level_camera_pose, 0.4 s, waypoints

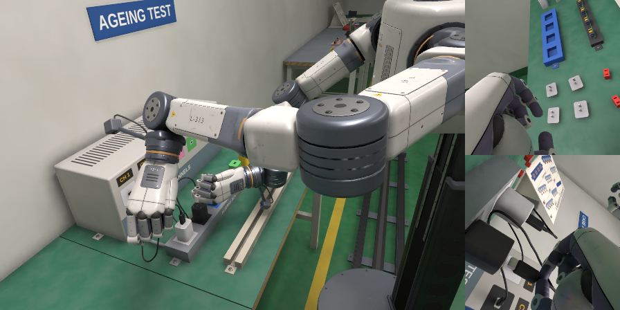R -137 470 682, -93 4 37, -37 -2 -93, 0, tips 17 38 106, 19 52 108, 6 45 63, -10 42 56, -22 42 51. L -182 394 430, -12 99 2, 14 0 99, 10, tips 17 -29 106, 18 -65 107, 6 -43 75, -10 -41 66, -21 -39 60. Base. Camera 608, -3 49 87, 100 7 0
R466617421407504537463498407000t500500500i500500500m500500500r500500500l500500500 L454599358488599502514500599010t500500500i500500500m500500500r500500500l500500500 B500500500

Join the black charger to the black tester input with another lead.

R466619420407504537463498407001t504522485i505480483l501499501 L455599358487599502514500599010m500499499l500500499 B500500499
